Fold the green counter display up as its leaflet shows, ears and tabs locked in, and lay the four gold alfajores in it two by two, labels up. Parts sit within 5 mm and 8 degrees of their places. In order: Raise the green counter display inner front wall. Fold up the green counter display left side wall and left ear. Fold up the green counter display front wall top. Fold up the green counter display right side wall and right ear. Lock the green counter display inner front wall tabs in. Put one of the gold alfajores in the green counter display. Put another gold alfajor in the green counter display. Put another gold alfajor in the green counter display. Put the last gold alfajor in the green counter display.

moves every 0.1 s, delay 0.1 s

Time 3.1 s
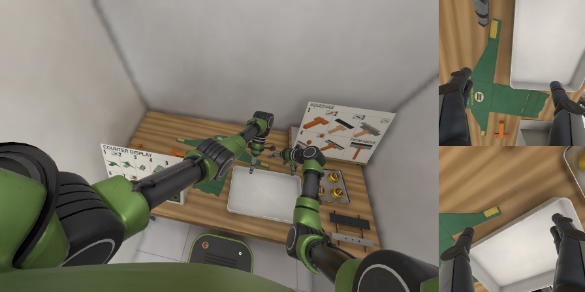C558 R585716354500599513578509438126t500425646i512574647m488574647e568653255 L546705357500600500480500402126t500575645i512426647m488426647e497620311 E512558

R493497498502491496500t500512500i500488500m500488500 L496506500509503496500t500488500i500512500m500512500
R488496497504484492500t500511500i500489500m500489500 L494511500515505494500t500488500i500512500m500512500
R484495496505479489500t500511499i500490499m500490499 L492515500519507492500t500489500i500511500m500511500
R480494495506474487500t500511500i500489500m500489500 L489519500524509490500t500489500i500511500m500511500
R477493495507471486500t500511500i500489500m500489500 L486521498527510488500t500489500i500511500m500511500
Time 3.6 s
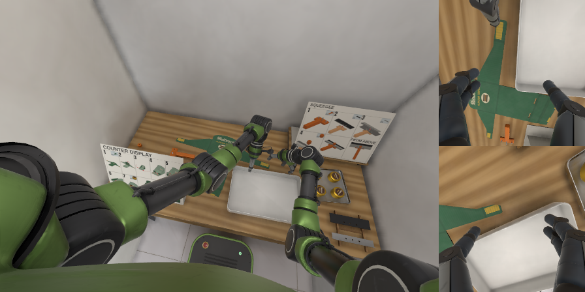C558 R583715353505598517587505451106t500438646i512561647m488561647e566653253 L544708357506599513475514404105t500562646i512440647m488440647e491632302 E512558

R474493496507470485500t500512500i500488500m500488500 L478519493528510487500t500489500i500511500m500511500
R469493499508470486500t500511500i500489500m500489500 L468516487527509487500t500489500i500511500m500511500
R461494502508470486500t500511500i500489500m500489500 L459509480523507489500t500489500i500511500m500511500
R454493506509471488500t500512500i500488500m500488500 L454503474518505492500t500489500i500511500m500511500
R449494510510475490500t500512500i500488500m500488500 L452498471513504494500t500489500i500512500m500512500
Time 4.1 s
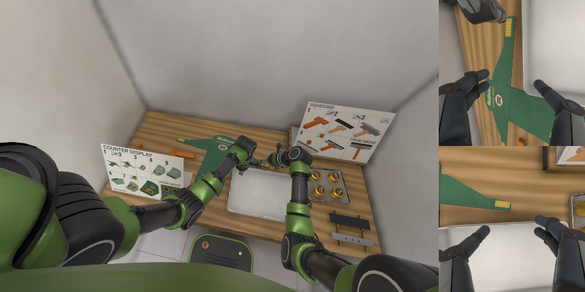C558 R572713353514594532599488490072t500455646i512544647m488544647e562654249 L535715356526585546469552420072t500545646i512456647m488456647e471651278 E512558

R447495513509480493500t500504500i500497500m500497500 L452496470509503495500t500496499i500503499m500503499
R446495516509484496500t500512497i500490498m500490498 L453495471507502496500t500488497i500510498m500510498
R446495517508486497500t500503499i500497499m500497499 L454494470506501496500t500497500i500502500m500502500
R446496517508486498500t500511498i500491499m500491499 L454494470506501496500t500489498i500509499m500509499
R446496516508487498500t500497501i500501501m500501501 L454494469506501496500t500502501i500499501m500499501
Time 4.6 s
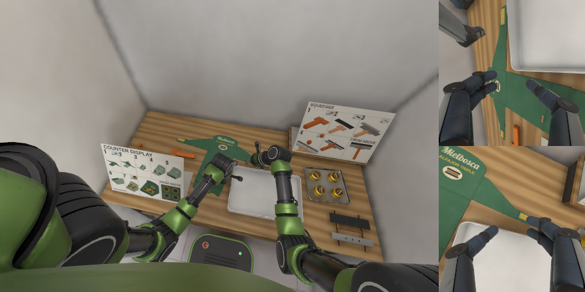C558 R551710359513587548596477517044t500470644i512531646m488531646e559655249 L516714344534576556471565430045t500531644i512469646m488469646e452656256 E512558

R446495516508487498500 L454494469506501496500
R446495517509487498500 L454494470506501497500i500497501m500497501
R447497517509487498500 L453495470506502497500
R448500517508487498500 L454497472506502497500
R454505515507489498500 L458503477
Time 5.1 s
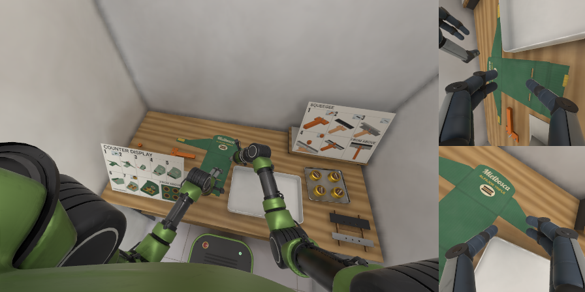C558 R526709368505580560589470533047t500467645i512531647m488531647e554653256 L496711331540568561473573437047t500533645i512468647m488468647e439652229 E512558

R462511512506491499500 L463508483503500498500
R476516507504494499500 L471511490
R488517503 L479511494
R497512500 L488507497
R500506499
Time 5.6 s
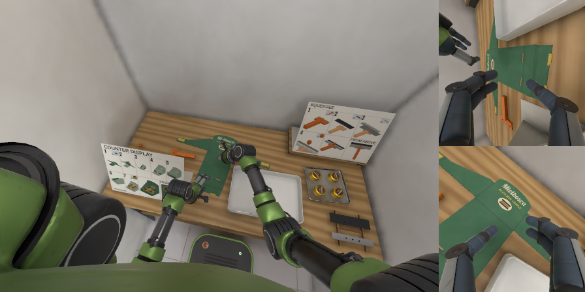C558 R514714372500576565585465540047t500467645i512531647m488531647e551651261 L482715326542565563475575439048t500533645i512468647m488468647e442649219 E512558

L498501498
R500500498
hold
hold
hold
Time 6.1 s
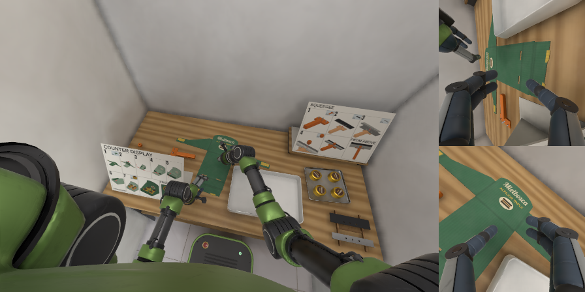C558 R514715372500576565585466540047t500467645i512531647m488531647e551651261 L481715326542565563475575439048t500533645i512468647m488468647e442649219 E512558

hold
R501499498 L501499499
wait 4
R500504499e500505501 L500504499e500505500
R500512499e500513501 L500512499e500513500
R500522499e500521501 L501522499e500521500
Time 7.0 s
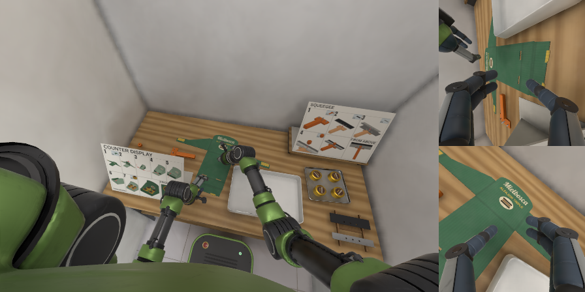C558 R514715372500576565585466540047t500467645i512531647m488531647e551651260 L481715326542565563475575439048t500533645i512468647m488468647e442649219 E512558

R500529499e500525502 L501529499e500526501
R500531499e500526502 L501531499e500527501
R500528500e500526501 L500529499e500527500
R500525500e500527501 L500525499e500527500
R501519499e501527499 L500519499e500526499
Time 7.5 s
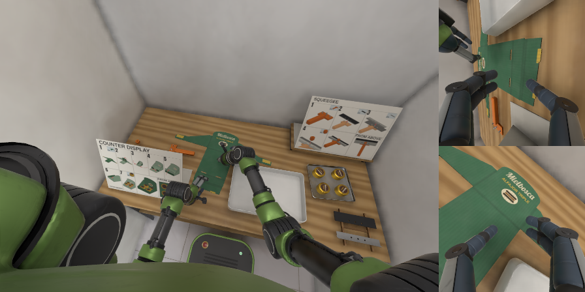C558 R514717372500576565585466540047t500467645i512531647m488531647e551650261 L482717325542565563475575439048t500533645i512468647m488468647e442648219 E512558

hold
hold
hold
hold
R503503506 L501507500
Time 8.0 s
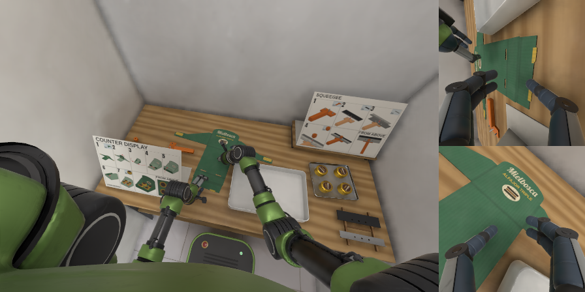C558 R514715372500576566585466540047t500467645i512531647m488531647e551651260 L481715326542565563475575439048t500533645i512468647m488468647e442649219 E512558

R506506515 L503513501
R509509525500500501500 L504518502
R511511530 L504518504
R511510529 L504512507
R509508523 L505506511
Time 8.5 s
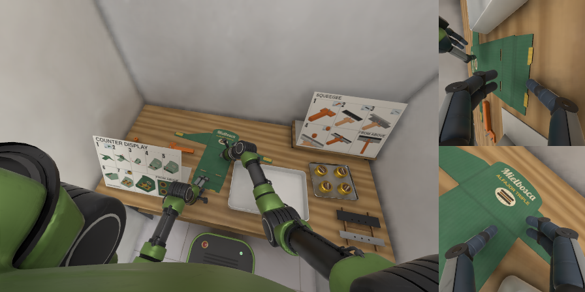C558 R517719381499576565585466540047t500467645i512531647m488531647e550647271 L483721327542565563475575439047t500532645i512468647m488468647e442650222 E512558

R507505514500499500500 L506502513500500501500
L506501515t500503501
L506501516
R500499500500500500500 L506500517t500504501
L506500517t500505501
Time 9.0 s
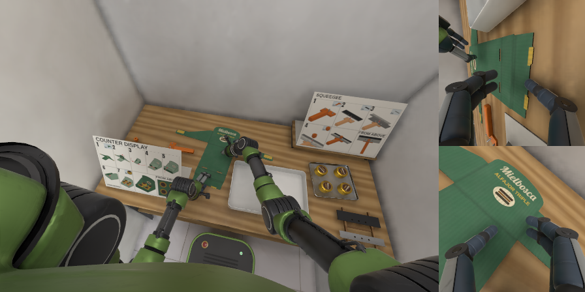C558 R519720385499576565585466541047t500467645i512531647m488531647e550645276 L485721333541566563474575439045t500531645i512468647m488468647e443652228 E512558

R500501500 L506501517
R500508499 L506501516t500505501
R500516499 L506501516t500506501
R500515499 L505501514
L504501511t500506501
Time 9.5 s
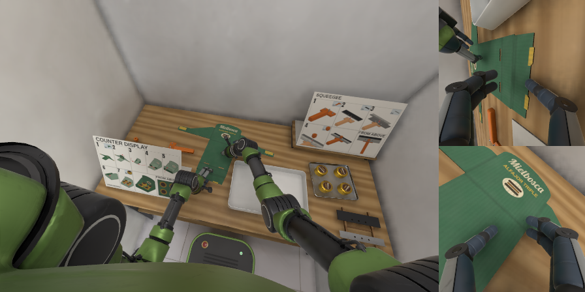C558 R518723386499576565585466540046t500468645i512531647m488531647e550644277 L487721340541566563474575439046t500531645i512468647m488468647e445654233 E512558

L503501508t500506501
Rt500495501
Rt500494502 L502499506t500505501
Rt500493502 L502496505
Rt500492502 L502493505
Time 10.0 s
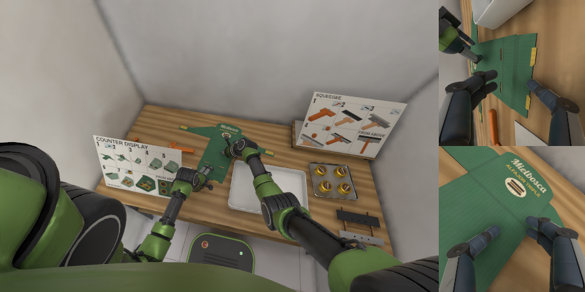C558 R518724387498575566585467540043t500471644i512531647m488531647e550643279 L488721342541566563474574438050t500535645i512468647m488468647e446655237 E512558

Rt500491502 L502490505t500502501
Rt500490502 L502487505t500499501
L502484505t500496501
Rt500489502 L503482506t500493500
Rt500488502 L504479509t500491499
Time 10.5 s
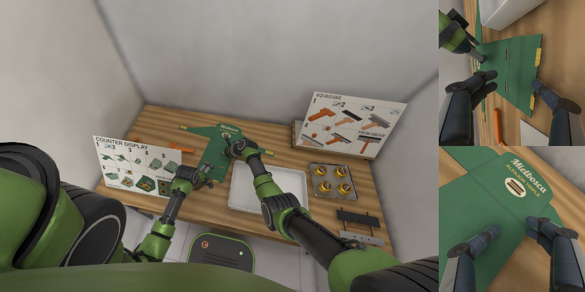C558 R518723386498575566585467540044t500471645i512531647m488531647e550644278 L488716343541566563474574438057t500542647i512468647m488468647e446655237 E512558

L505476513t500488499
Rt500487502 L507473518t500487499
L509473524t500486498
Rt500486501 L510475526t500495499
Rt500486501 L510478529t500502500
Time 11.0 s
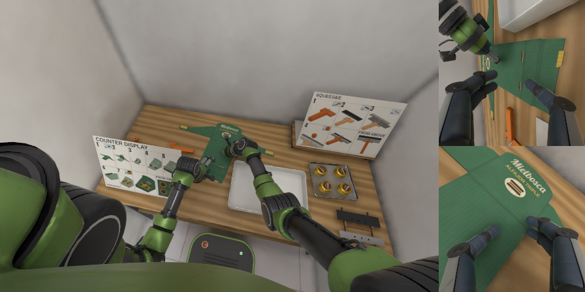C558 R518723386498575566585467540045t500470645i512531647m488531647e550644278 L491706350541566563474575439043t500529645i512468647m488468647e447656243 E512558

Rt500485501 L510482530
L510488529t500504500
Rt500485501 L508492524t500502500
L502497507
Rt500484501 L495501487
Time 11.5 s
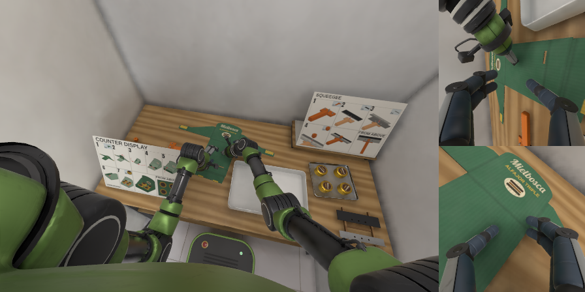C558 R519723386498575566586467540045t500469645i512531647m488531647e550644278 L494701360541566563474575439048t500533645i512468647m488468647e450656252 E512558

L489507469
L486510460
Rt500483502 L487507461
L489502467
L493499479
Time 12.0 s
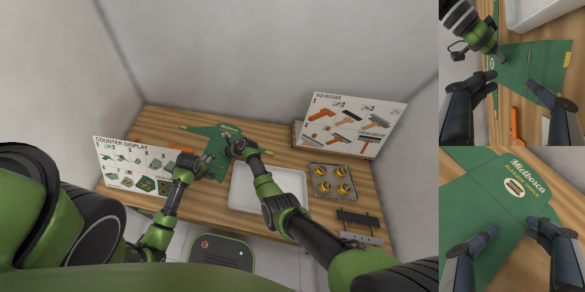C558 R519723387498575566586467540046t500468645i512531647m488531647e550644278 L490703348541566563474575439048t500533646i512468647m488468647e447656242 E512558

hold
Rt500484501
hold
hold
Rt500483501
hold
L499500500
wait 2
L499500500
hold
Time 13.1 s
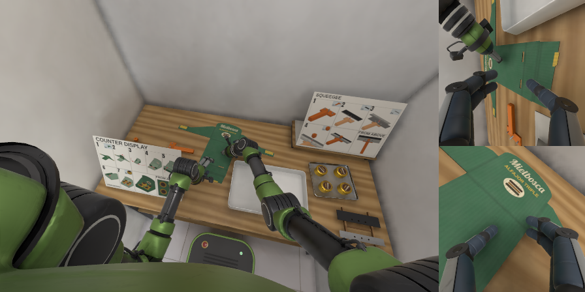C558 R519723387498575566586467540047t500467646i512531647m488531647e550644278 L488703344541566563474575439048t500533646i512468647m488468647e445655237 E512558

hold
L497513495500501500500
Rt500483500 L494526489
L492537485500502500500
L492541485
L494538490
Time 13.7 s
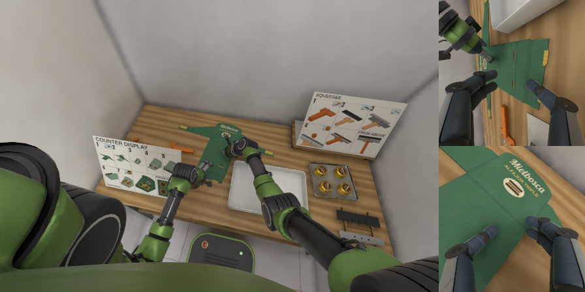C558 R519723387498575566586467540047t500467645i512531647m488531647e550644278 L487712341542566563473575440048t500533646i512468647m488468647e445654235 E512558

Rt500483501 L497531496
L499519499
L500510501
Rt500484501 L501503502
L502501505
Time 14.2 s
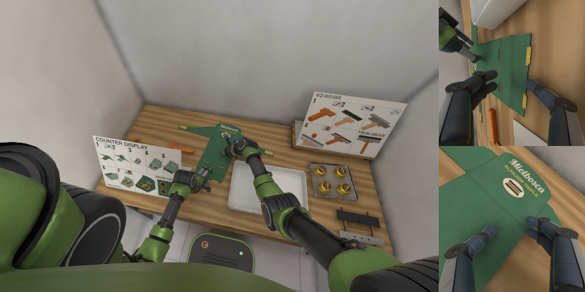C558 R519723387498575566586467540048t500466645i512531647m488531647e550644278 L486721340542565563473575440045t500531645i512468647m488468647e445654234 E512558

L503501507t500503501
Rt500484502 L503501508t500504501
hold
Lt500504501
Rt500485501 Lt500504501
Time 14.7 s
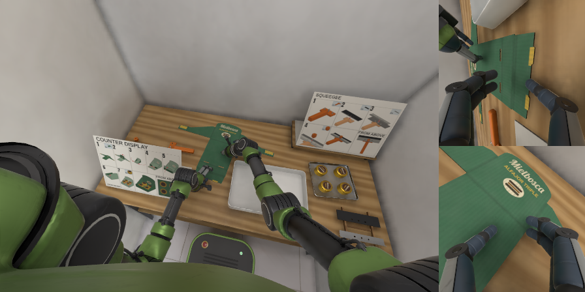C558 R519723387498575566586467540048t500466646i512531647m488531647e550644279 L486721342542566562472575439047t500532645i512468647m488468647e446655237 E512558

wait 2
Rt500486501 L502501505t500504501
L502500506
L502499506
L502497506
L502495506
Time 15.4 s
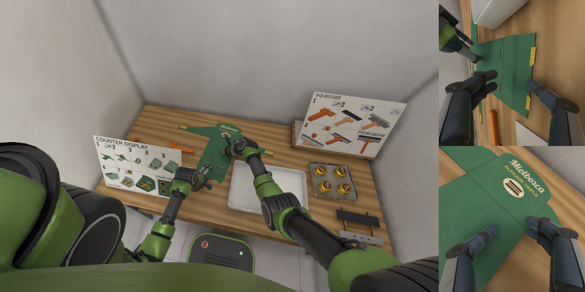C558 R519723387498575566586467540048t500466646i512531647m488531647e550644279 L487721342542567562472574439049t500534645i512468647m488468647e446655237 E512558

L501493505502500499500
Rt500487501 L501494504t500499501
Lt500496501
Lt500494500
Rt500487500 Lt500492500
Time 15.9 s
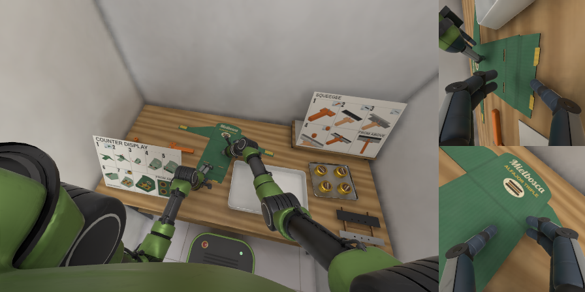C558 R519723387498575566586467540048t500466646i512531647m488531647e550644278 L487719343542566562473575439055t500540647i512468647m488468647e446655237 E512558

L501498503t500491499
Lt500490499
Rt500487501 L502496504t500489499
L502494505t500489499
L503491506t500489499
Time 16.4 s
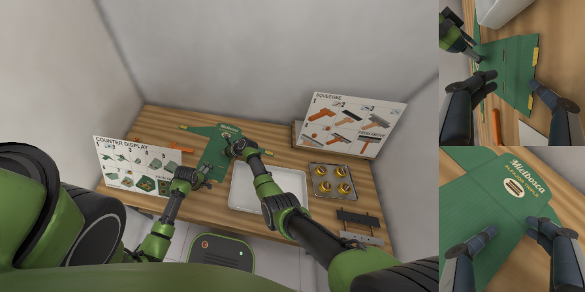C558 R519723387498575566586467540048t500467645i512531647m488531647e550644278 L487719342542566562473574439052t500537646i512468647m488468647e446655237 E512558

Rt500487501 L503488508t500488498
L504485509t500488498
L505482511t500488498
L505484509
L504489508
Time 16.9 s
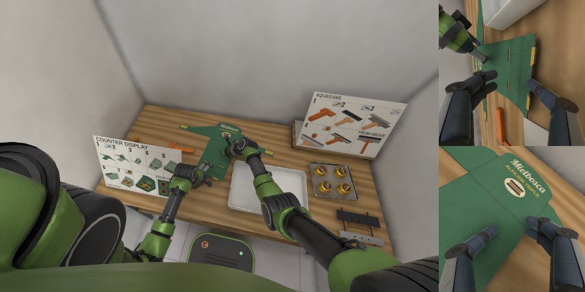C558 R519723387498575566586467540048t500467645i512531647m488531647e550643279 L487714344542566562472574439047t500532645i512468647m488468647e446655238 E512558

Rt500488502 L503494505
hold
Lt500494499
Lt500495499
L502498504t500496500
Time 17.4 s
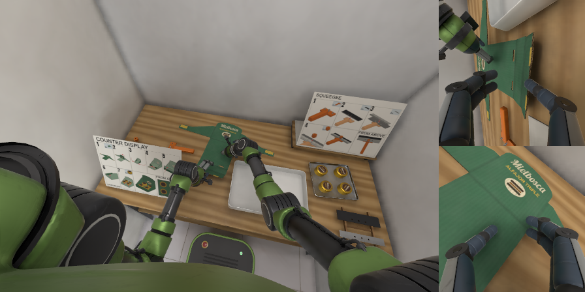C558 R519723387498575566586467540048t500467646i512531647m488531647e550644278 L488712345542566562472575439045t500530645i512468647m488468647e446655238 E512558

L504491508t500497500
Rt500488501 L506484513
L508477520t500497500
L511475526t500497500
L512477532t500498500
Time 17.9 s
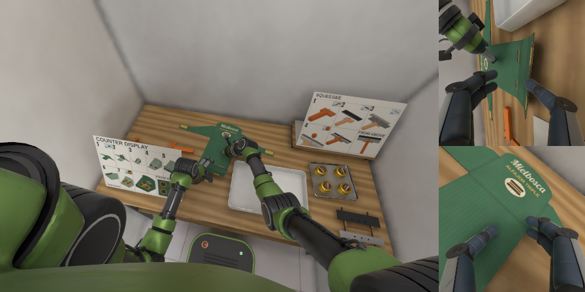C558 R519723387498575566586467540048t500467646i512531647m488531647e550644279 L489707348542566562473575439046t500531645i512468647m488468647e448656243 E512558

L513482534
L513488533
L511492527t500501501
Rt500488500 L504497509t500502501
L496501489t500503501
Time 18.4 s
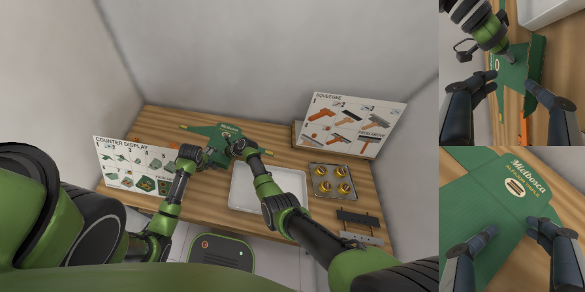C558 R518723387498575566586467540048t500467646i512531647m488531647e550644278 L493701359542566562473575440044t500529645i512468647m488468647e450656253 E512558

L490506471
Rt500489501 L486509462t500503500
L486507462t500503500
L488503468
L493499479
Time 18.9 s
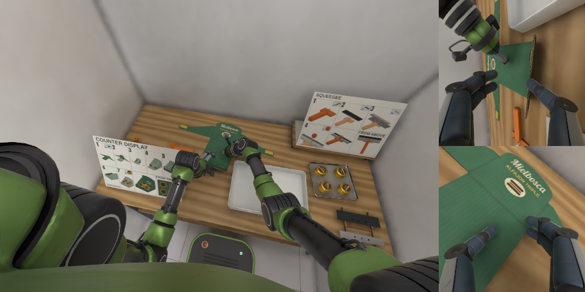C558 R518723387498575566586467540048t500466645i512531647m488531647e550644278 L490703350542565563473575440048t500533646i512468647m488468647e447656242 E512558

hold
hold
hold
Rt500490502
hold
L501499500499498503500
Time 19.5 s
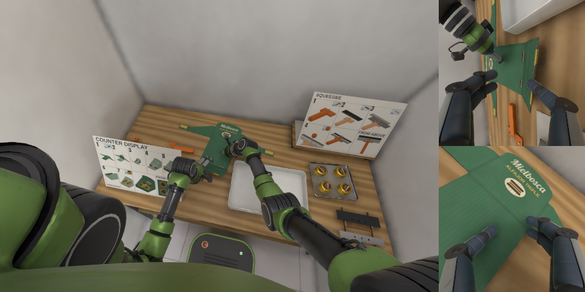C558 R518723387498575566586467540048t500467645i512531647m488531647e550644278 L488703345543565563473575440048t500534646i512468647m488468647e446655237 E512558

L502497502499494508500
R501505495 L502492510499488514500
R501500495 L502486522499481518500
R503492489499502499500 L499480537500478517500
R508482479500507499500 L495476550502479511500
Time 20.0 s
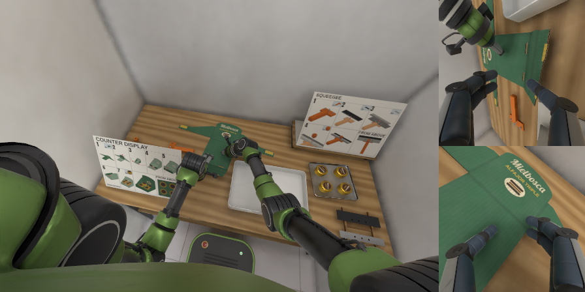C558 R519722386498575566586467540050t500464646i512531647m488531647e550644277 L488700349522571567471570435048t500534646i512468647m488468647e446656242 E512558

R514472468501512500500t500495500 L491474558504482506500
R518464460502516500500t500505499 L489473562505484503500
R518464458502517501500t500509499 L486478563506486503500
R516469464502515501500 L484486565507488504500
R506478472500513500500t500505499 L480499564509490506500
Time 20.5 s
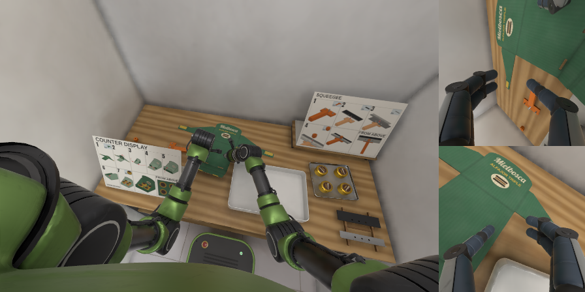C558 R525710371511575566592467522050t500464646i512532647m488532647e554653255 L482690377497567574482572433048t500534646i512468647m488468647e456655268 E512558

R491486478496513499500 L476513562510493508500
R473492477490516498500 L473526558510496511500
R457494472485521498500 L471536553510499513500
R451500468484523498500 L473542546510501513500
R455512468485521498500 L477546539509502511500
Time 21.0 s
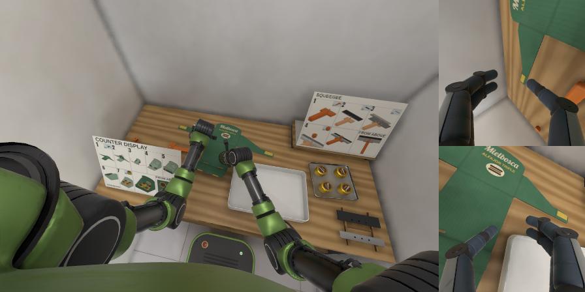C558 R517706361525581553594467506048t500467645i512532647m488532647e551654251 L472698399484557581476577441048t500534646i512468647m488468647e459652280 E512558

R467525473489515498500 L484544530507502509500
R481532480 L492538519
R491531486 L498528510
R496524490 L501516503
R498517492
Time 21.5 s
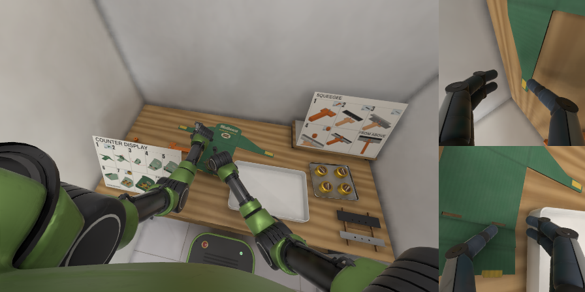C558 R506717352535586538593465494048t500467645i512532647m488532647e545652255 L467714410480549585468579447048t500534646i512468647m488468647e462648291 E512558

R498513492
R498512493
R498511493
R499510493
hold
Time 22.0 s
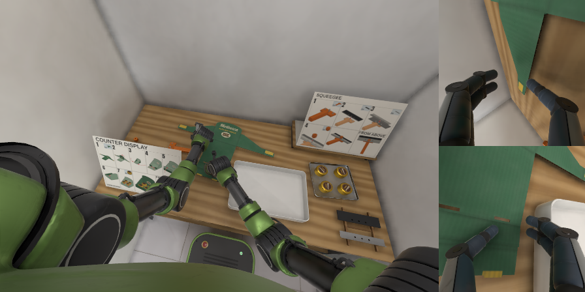C558 R505722350534586538594465494046t500469645i512532647m488532647e545652254 L467715410481549585468579448048t500534646i512468647m488468647e462647293 E512558

Rt500498501
Rt500497501
hold
Rt500496501
hold
Rt500495501
hold
Rt500494501 L501499499
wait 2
Rt500494501 L503497505
Rt500493501 L505495511
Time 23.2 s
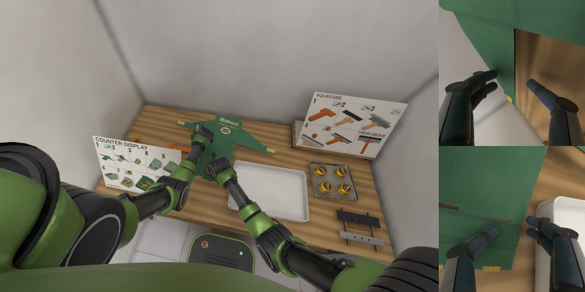C558 R505723350534586538594466494046t500469645i512532647m488532647e545653254 L467715410481549585468579448048t500534646i512468647m488468647e462647293 E512558

R501503498 L507493515500501500500
L507493516
Rt500492501 L507493515
R501502498 L506493514
R501499498 L504495509
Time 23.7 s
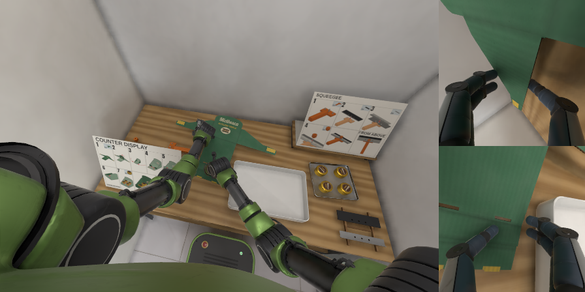C558 R505723350534586538594466494046t500468645i512532647m488532647e545653254 L470713417481549585467579448048t500534646i512468647m488468647e464643300 E512558

R501496499 L502497505
R502492501t500492501 L501502502t500499500
R502486503 L501505501
R505475510501499500500t500497500 L500505500
R507467518503496500500t500501500 L500503499
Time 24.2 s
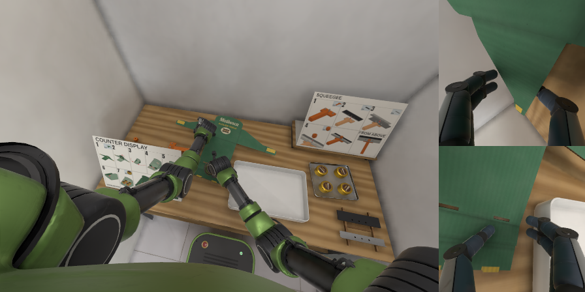C558 R505721350534586538594465494053t500461646i512532647m488532647e546653253 L471713419481549585467579448048t500533646i512468647m488468647e465641302 E512558

R511473529510485499500t500503500
R514485537517473498500t500506499
R516498540521466497500
R515505538522466497500
R511515528518473498500
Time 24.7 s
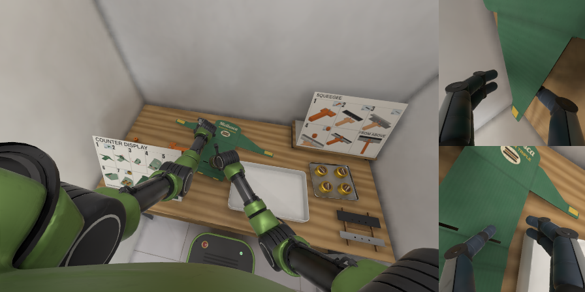C558 R509712362523579557592464512049t500465646i512532647m488532647e548653254 L471714419481549585467579448048t500533646i512468647m488468647e465641303 E512558

R507524518512482499500t500501500
R504529509
R502528503503496500500 L500497499
R501520500 L497487500499502504500
L493474502497504507500
